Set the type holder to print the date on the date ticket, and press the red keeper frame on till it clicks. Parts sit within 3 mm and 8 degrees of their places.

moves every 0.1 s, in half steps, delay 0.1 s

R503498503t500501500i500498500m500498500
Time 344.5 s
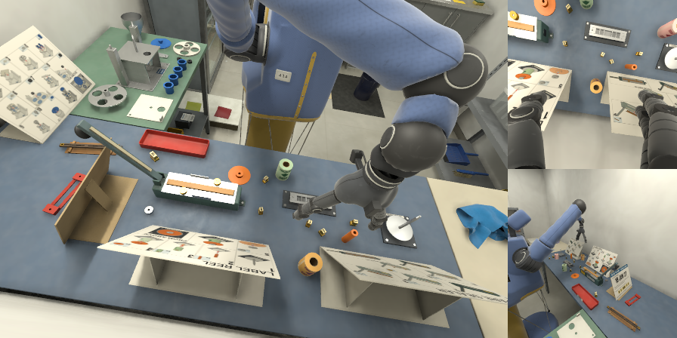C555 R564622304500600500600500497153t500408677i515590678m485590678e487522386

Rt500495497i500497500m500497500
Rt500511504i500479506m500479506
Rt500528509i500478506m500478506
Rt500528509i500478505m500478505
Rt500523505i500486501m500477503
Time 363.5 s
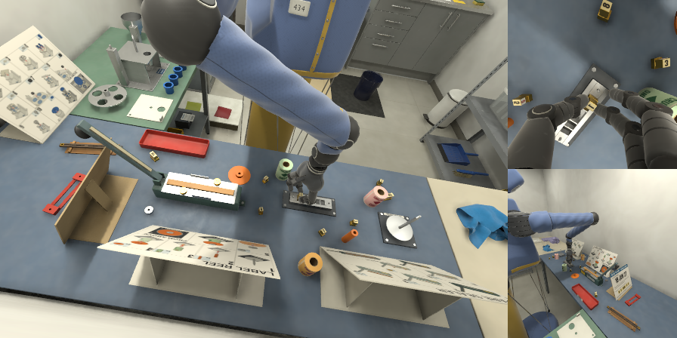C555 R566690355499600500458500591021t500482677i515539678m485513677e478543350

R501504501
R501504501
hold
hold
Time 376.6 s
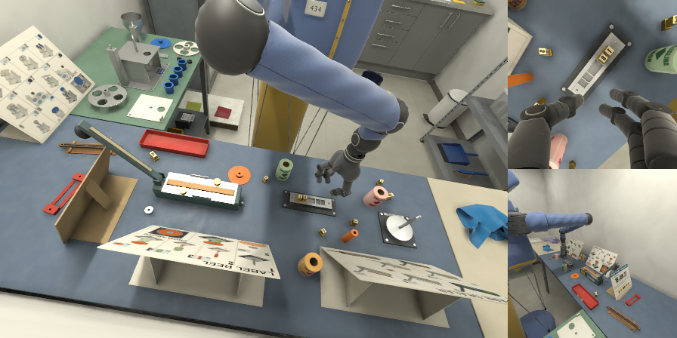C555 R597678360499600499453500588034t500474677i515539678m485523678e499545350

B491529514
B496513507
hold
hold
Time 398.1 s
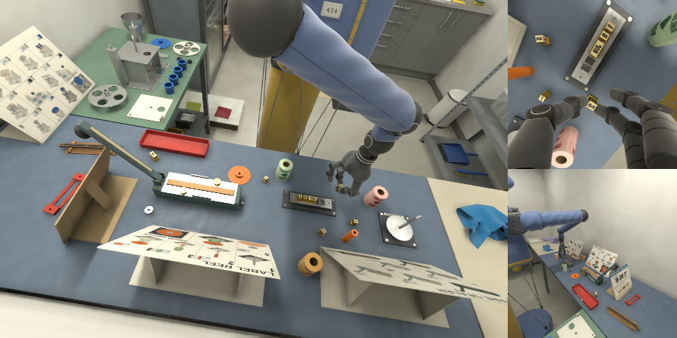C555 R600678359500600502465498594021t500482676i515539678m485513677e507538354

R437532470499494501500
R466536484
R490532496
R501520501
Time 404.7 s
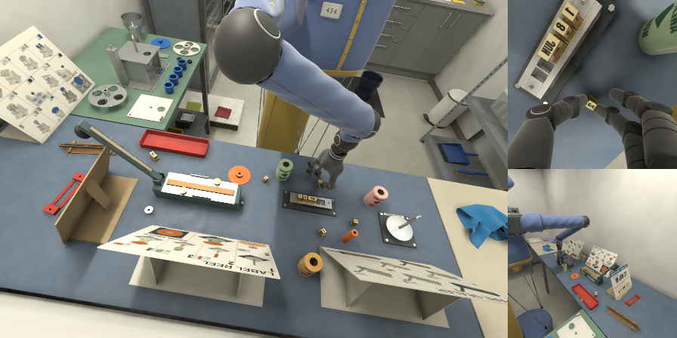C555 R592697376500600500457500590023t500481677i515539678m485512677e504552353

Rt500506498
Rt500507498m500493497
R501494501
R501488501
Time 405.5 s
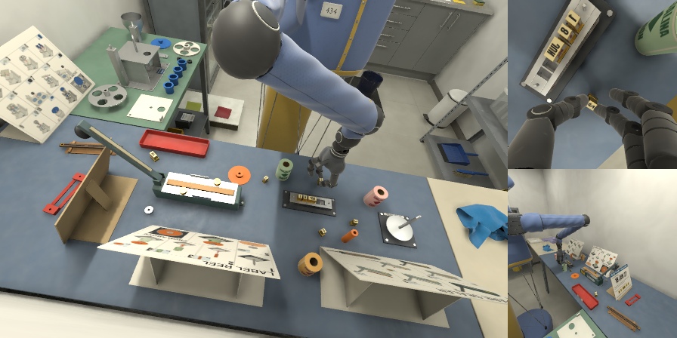C555 R592692376501600500457500590021t500482677i515539678m485513677e503549354

R500482503
hold
hold
R503478500
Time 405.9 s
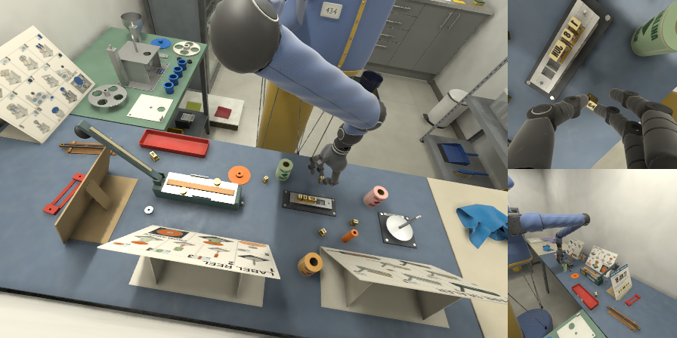C555 R592689376501600500457500590021t500482677i515539678m485513677e502546354

R500460494499500501500e496468504
R493454466499502501500e487456507
R487460435500502503500
R482474414500504503500
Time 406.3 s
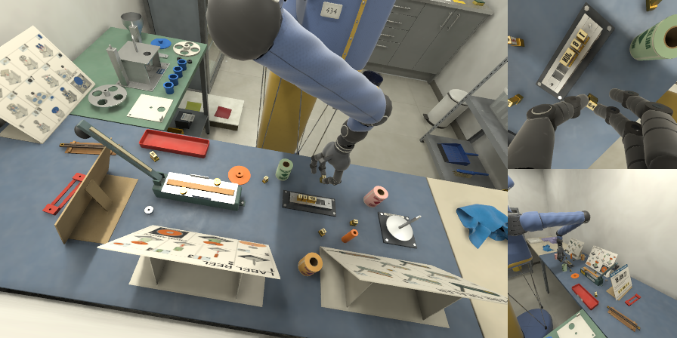C555 R591682371500600499457500590021t500482677i515539678m485513677e502541354

R481492413500504503500
R484510427
R489522448497502503500
R495530476
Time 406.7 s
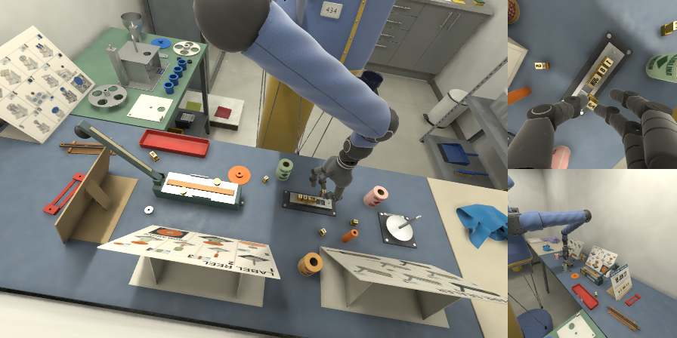C555 R587682354498600500459499591021t500482677i515539678m485513677e497538356

R500528494
R503516503e499512499
Re497502500
hold
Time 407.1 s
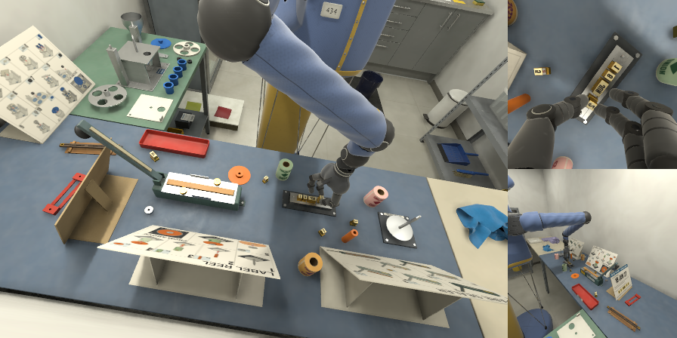C555 R586687352497600499460500591021t500482677i515539678m485513677e498542355

hold
R500502503501498499500
R500506503
R499506501
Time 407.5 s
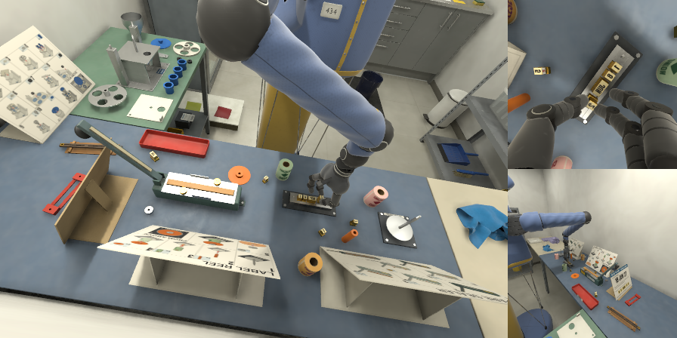C555 R586688352498600500459500591021t500482677i515539678m485513677e498542355

R501504501
R503502503
R503502503
R503502503
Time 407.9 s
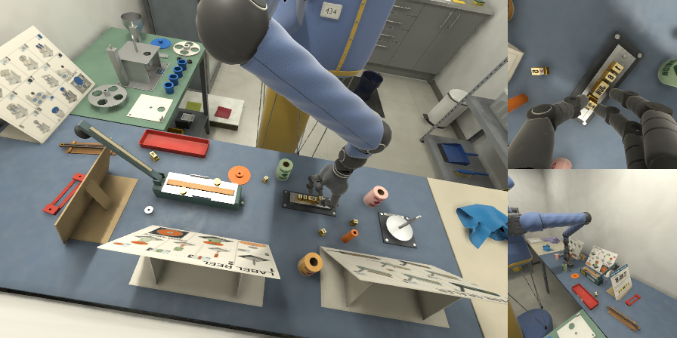C555 R586689352498600500459499591021t500482677i515539678m485513677e498543355

R503502503
R501502501
R501504501
hold
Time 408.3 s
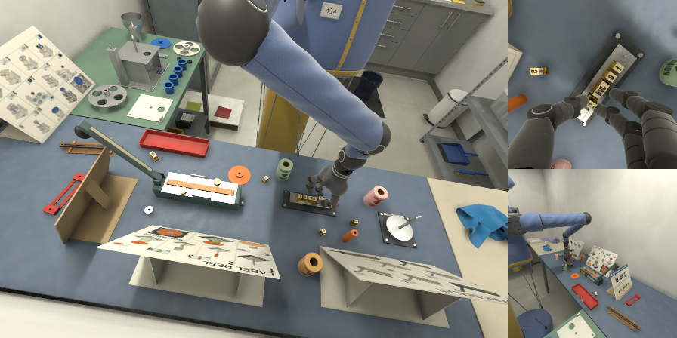C555 R586690352498600500459499591021t500482677i515539678m485513677e498544355

hold
hold
R501502501
R501506501
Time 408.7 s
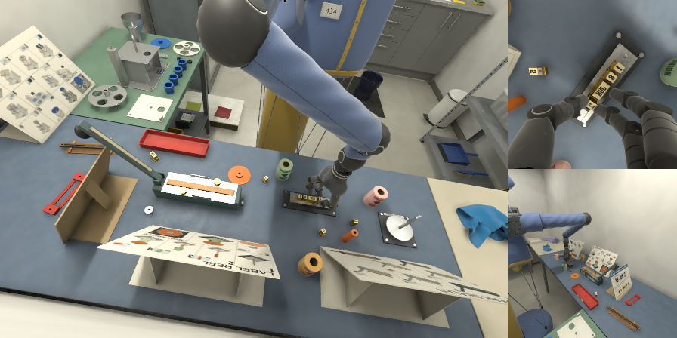C555 R586691352498600500459500591021t500482677i515539678m485513677e498544355

R503508503
R503506503
hold
hold
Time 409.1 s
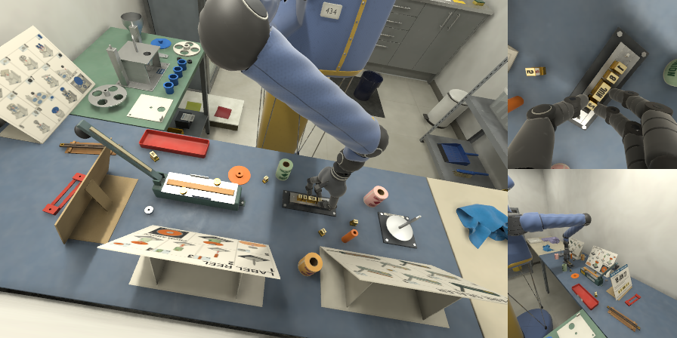C555 R586693352498600500459499591021t500482677i515539678m485513677e498546355

Rt500495500m500503500
Rt500497499
Rt500497499m500503500
R501500501t500496499m500503499
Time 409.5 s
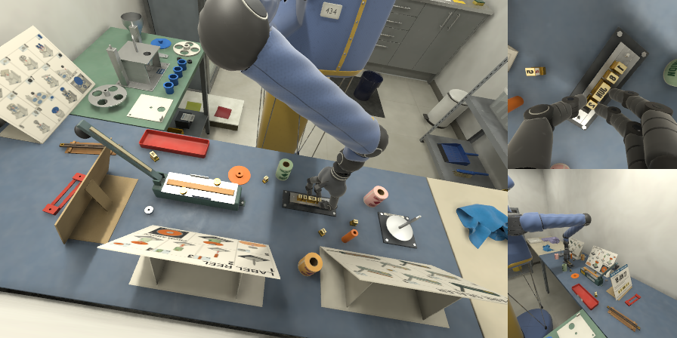C555 R586693352498600500459500591025t500479676i515539678m485515677e498546355

Rt500494501m500504500
Rt500496501m500505501
Rm500505502
Rm500504501
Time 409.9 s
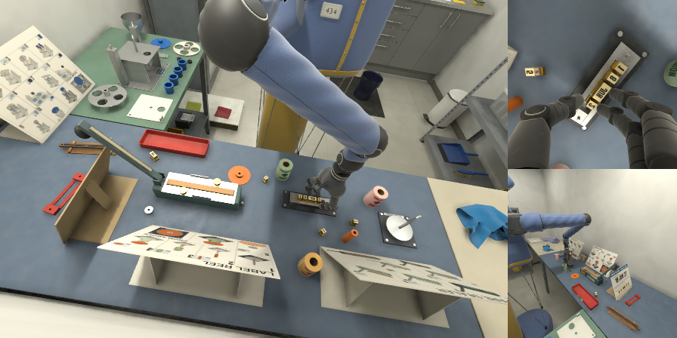C555 R586693352498600500459500591033t500474677i515539678m485520677e498546355

hold
hold
R506476500e496482502
R514456497500504500500e501470501
R535456486500528500500e517482497
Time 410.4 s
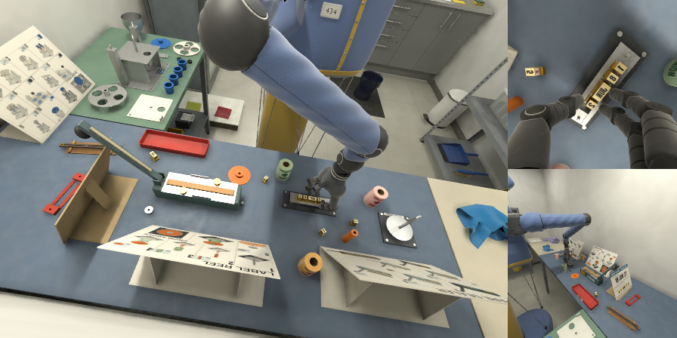C555 R586692352498600500459499591034t500474677i515539678m485523678e498545355

R550472479500554500500e530508492
R557486474500572500500e534522491
R556492473499580499500
R553494476499584499500
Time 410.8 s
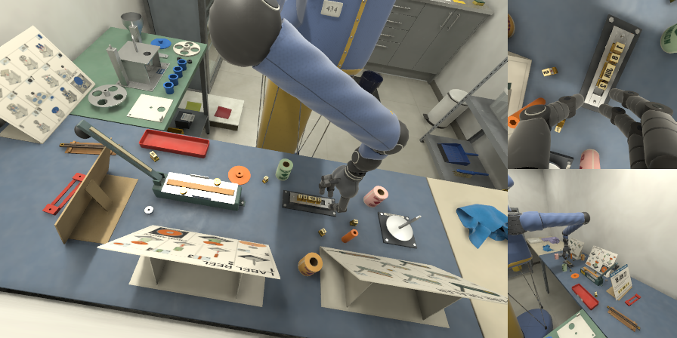C555 R595685348499600500491499600034t500474677i515539678m485523678e503544354

R550494479499586499500
R550498479499584499500e532534495
R552498477497584500500
R553498476497582500500
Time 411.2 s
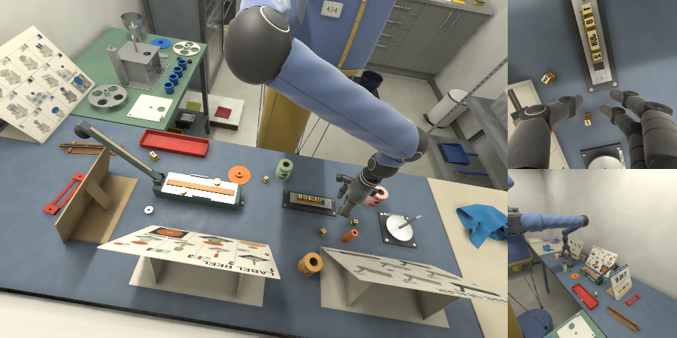C555 R605685342500600501550499587034t500474677i515539678m485523678e510551352

R553496476499576499500
R548502479499566499500
R542504482499552501500e537524499
R534508488499532501500e532516498
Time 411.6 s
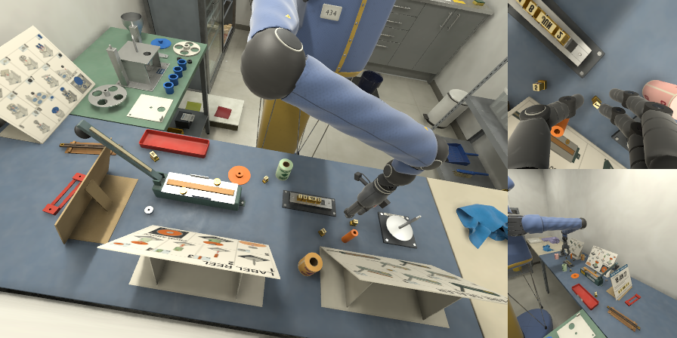C555 R616685337500600501588500547034t500474677i515539678m485523678e517558351

R524514492499516499500e524518498
R511514500499506499500
hold
hold
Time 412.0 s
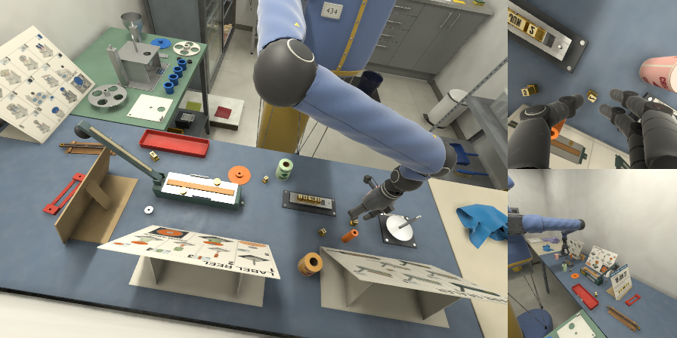C555 R621687335500600500595500532034t500474677i515539678m485523678e522561351

hold
R504516501500502500500
R506536503
R504544501500502500500
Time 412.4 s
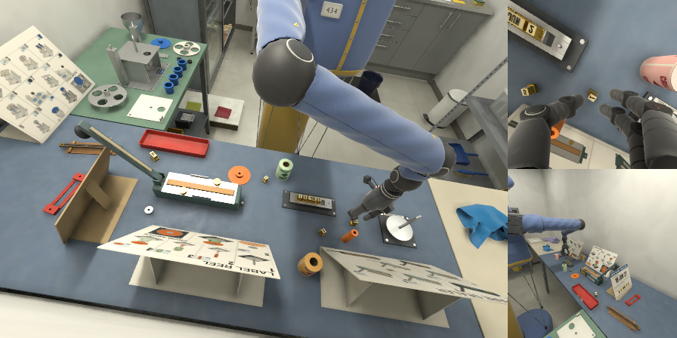C555 R621689335500600500595500532034t500474677i515539678m485523678e522562351

R501538501
R500520503
R502506504
hold
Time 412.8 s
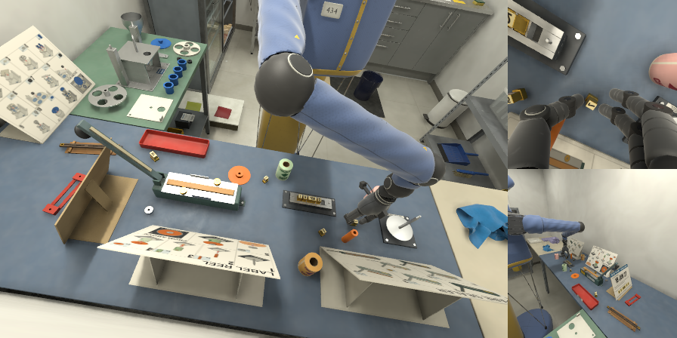C555 R621697335500600500595500531034t500474677i515539678m485523678e523567351

hold
Rt500505501m500495500
hold
Rt500506500m500495500
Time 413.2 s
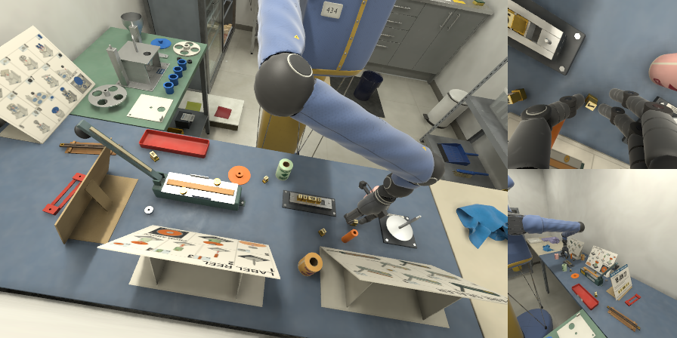C555 R621697335501600500595499531031t500476677i515539678m485520678e523567351

Rt500505499m500494499
Rt500503499m500494498
Rm500494499
Rt500501500m500494499
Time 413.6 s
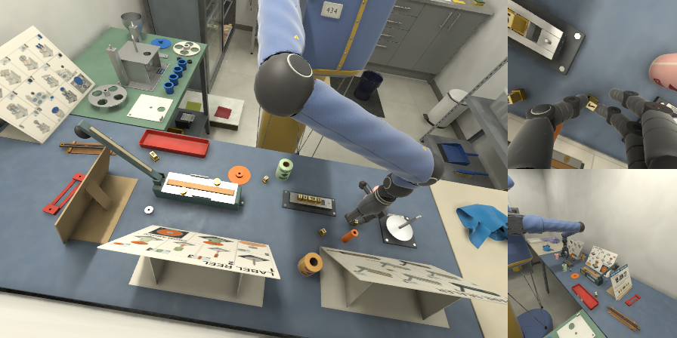C555 R621697335501600500595499531023t500481677i515539678m485515677e523567351

Rt500502500m500494498
Rt500503499m500492497
Rt500505499
Rt500506498
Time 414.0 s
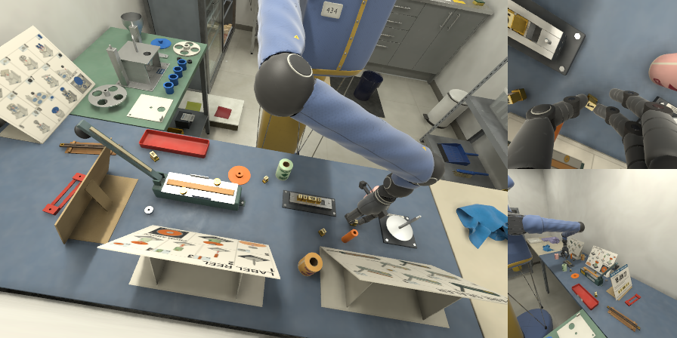C555 R621697335501600500595499531022t500481677i515539678m485512677e523567351

Rt500507498m500493497
hold
R501492501
R501486501
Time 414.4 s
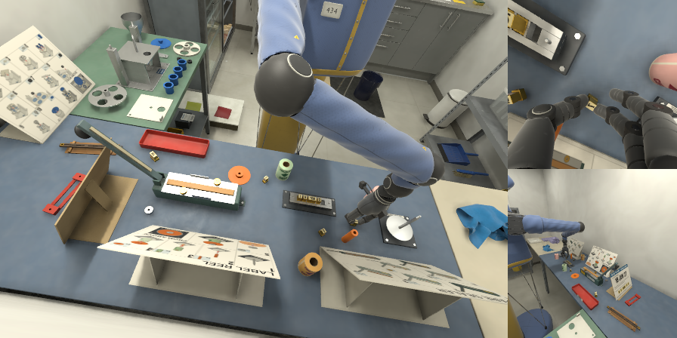C555 R621697335501600500595499531021t500482677i515539678m485513677e523567351

R501476501
R500470503
R500468503
R501470501
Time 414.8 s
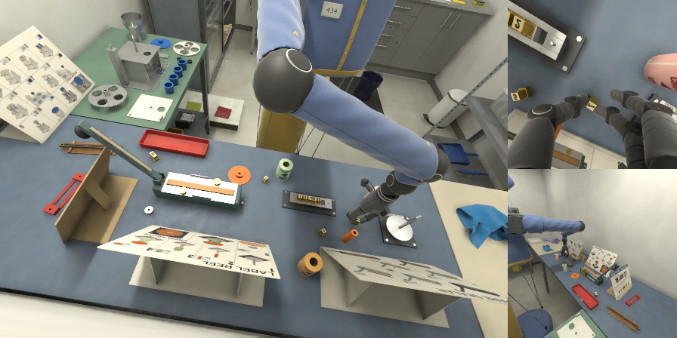C555 R621691335501600500595499531021t500482677i515539678m485513677e522564351

R504480501e507486498
hold
hold
R500498503
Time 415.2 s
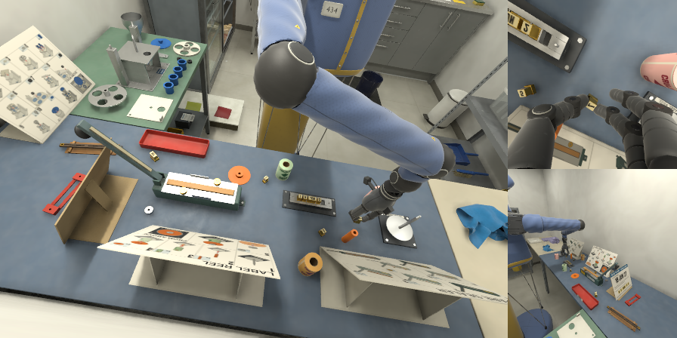C555 R622689335500600500595500531021t500482677i515539678m485513677e523562351

R500494503
R500478503499492501500
R497464506499482501500
R482458513500460500500
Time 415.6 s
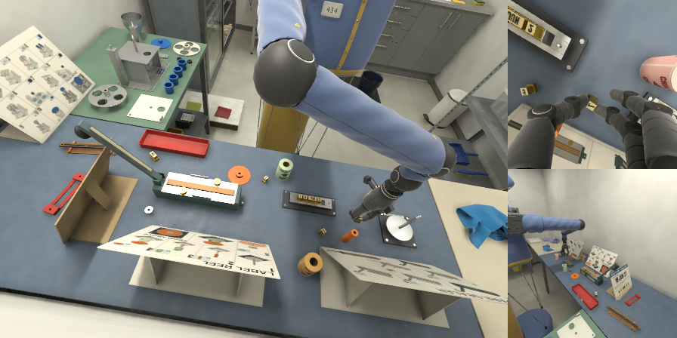C555 R621687335500600500594500535021t500482677i515539678m485513677e522561351

R464464521501438501500
R454476528501424501500e466456504
R451486528501418501500
R453492529501414501500
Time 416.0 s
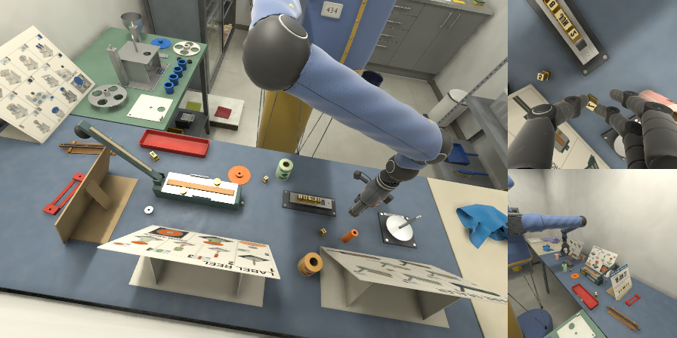C555 R613681339500600500569500572021t500482677i515539678m485513677e516552351

R453492529500414500500
R453494529500416500500e465466508
R453494529501416501500
R450496530501418501500
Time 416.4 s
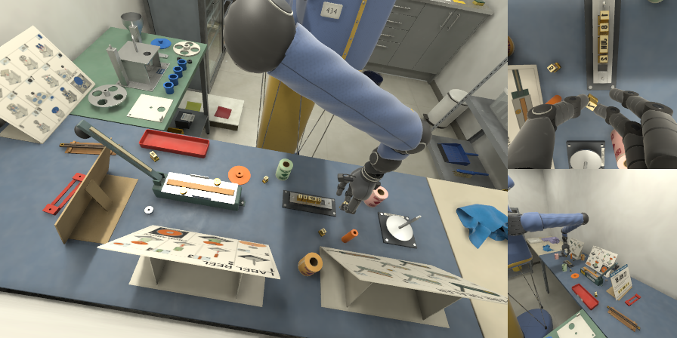C555 R603680345500600499514501599021t500482677i515539678m485513677e508545353

R450500530501426501500
R454510528500442500500e465488508
R461520524500458500500
R476528516500478500500
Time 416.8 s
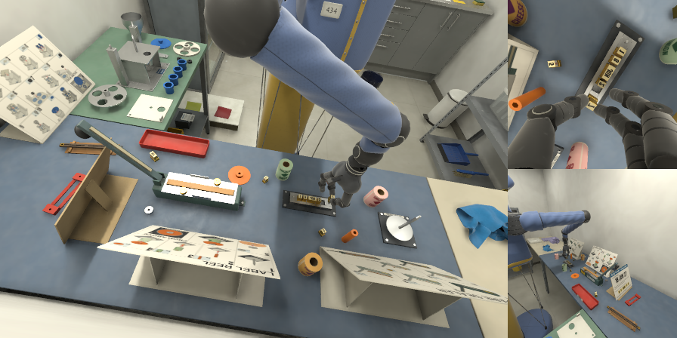C555 R593682350500600499466501594021t500482677i515539678m485513677e501539355

R490532507
R500520503
R503506503
hold
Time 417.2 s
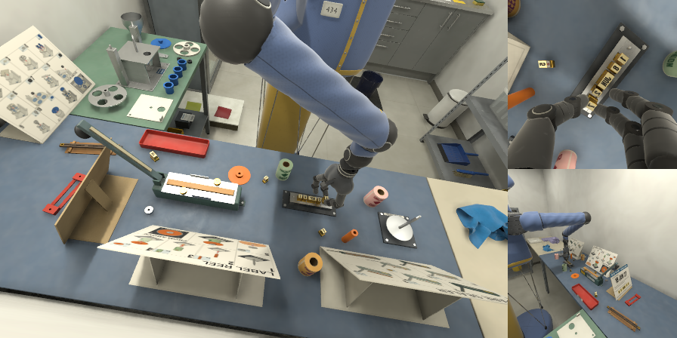C555 R590687352500600499460501592021t500482677i515539678m485513677e499543355

hold
R501500501
R501506501501498501500
R501508501
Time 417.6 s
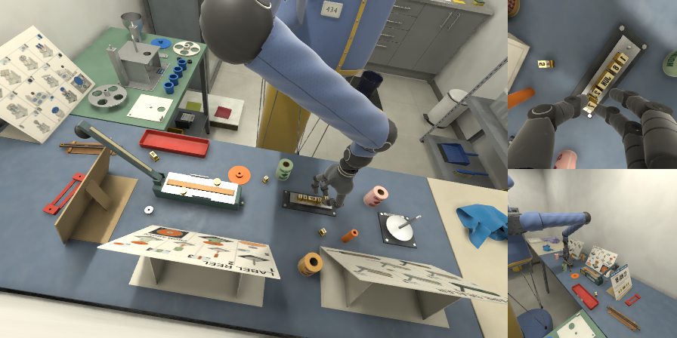C555 R590688352500600499460501592021t500482677i515539678m485513677e499543355

R503506503
R503502503
R503500503
R501500501
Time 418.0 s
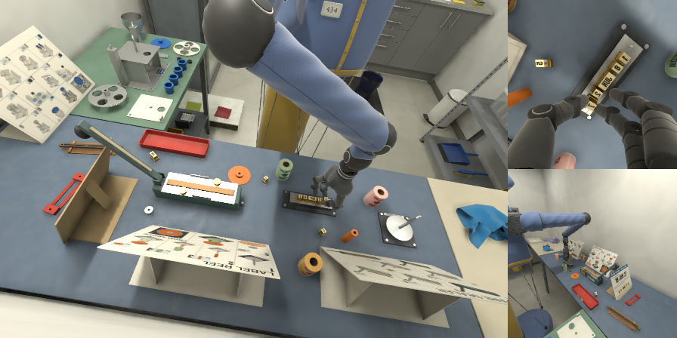C555 R591689352500600500459500591021t500482677i515539678m485513677e500544354

R503502503
R503504503
R501504501
hold
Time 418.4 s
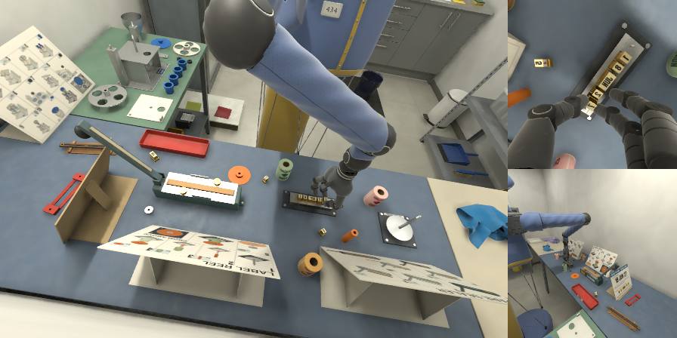C555 R591690352500600500459500591021t500482677i515539678m485513677e500545354

hold
R503498503499500501500
hold
hold
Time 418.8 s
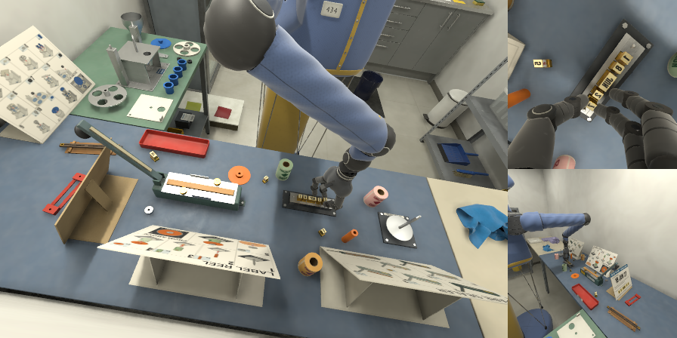C555 R591691352499600500459500591021t500482677i515539678m485513677e501545354

R501502501
R501506501
R500508503
R501506501
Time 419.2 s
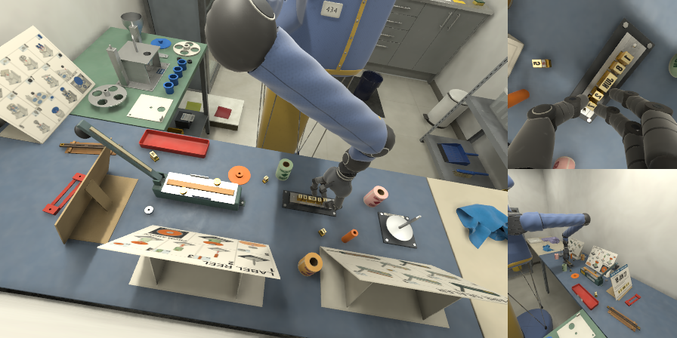C555 R591692352499600500459500591021t500482677i515539678m485513677e501546354

R503504503
R503500503
hold
hold
hold
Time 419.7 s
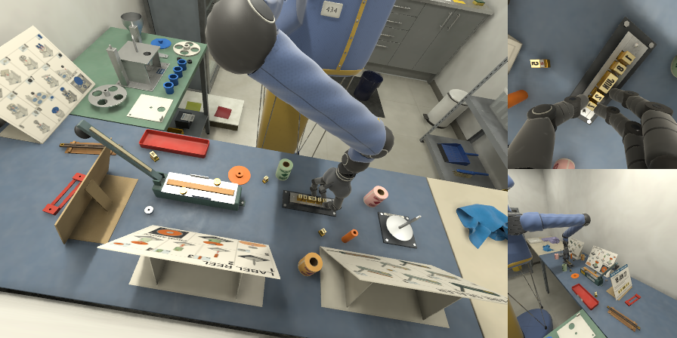C555 R591693352499600500459500591021t500482677i515539678m485513677e501547354

hold
Rt500497499m500503500
hold
Rt500497499m500503500
Rt500496499m500503500
Rt500494500m500503499
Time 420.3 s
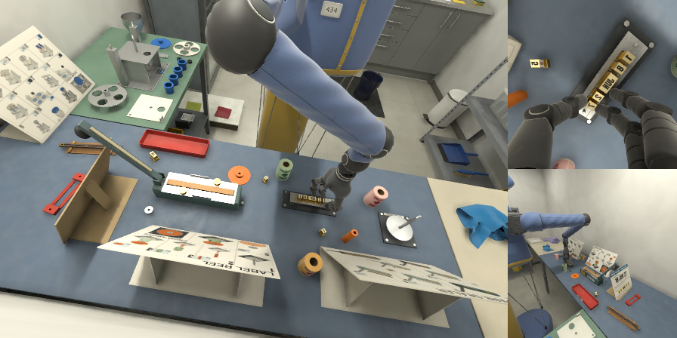C555 R591693352499600500459500591025t500479676i515539678m485516677e501547354

Rm500505500
Rt500497501m500505501
Rt500499501
hold
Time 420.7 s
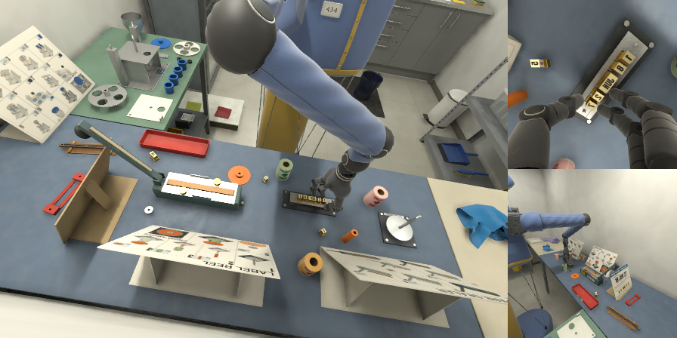C555 R591693352499600500459500591033t500474676i515539678m485520677e501547354

hold
hold
R496474502
R483452500e472464509
R446442496500504500500e437454520
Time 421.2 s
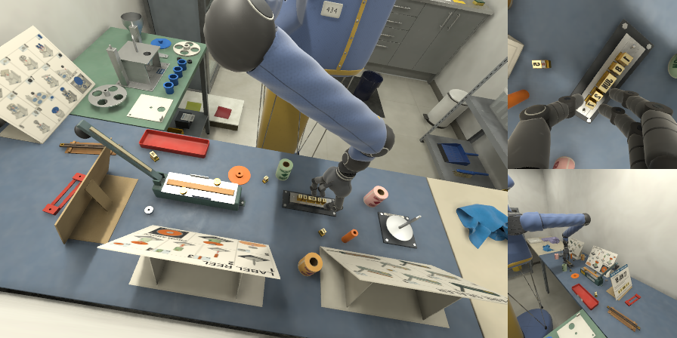C555 R590690351499600499459500591035t500473677i515539678m485522678e500546354

R406446494500506500500e403458532
R382452490500506500500e379464543
R375462489501506501500e377472548
R372466489501508501500e385476554
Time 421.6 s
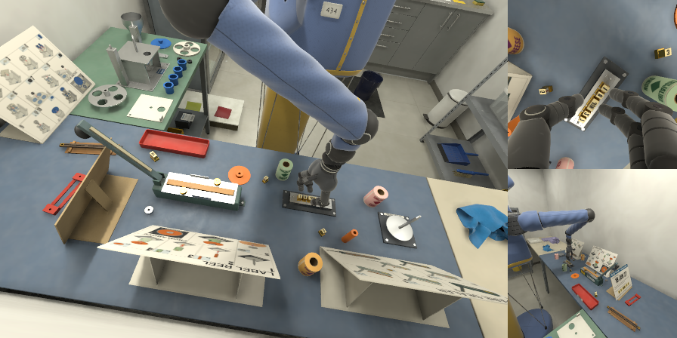C555 R570680350500600499463501593035t500473677i515539678m485522678e483536360

R375466489501508501500e388476559
R375468489501510501500e388480565
R375466489501510501500e391482571
R374466490501510501500e396486575
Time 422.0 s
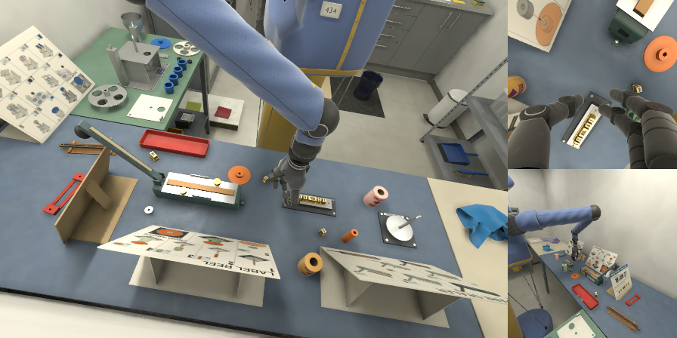C555 R543673347500600500469500595035t500473677i515539678m485522678e458531373

R375466489500510500500e404488577
R375466489499510501500e411490579
R375466489500510503500e416492580
R375466489501510501500e420500581
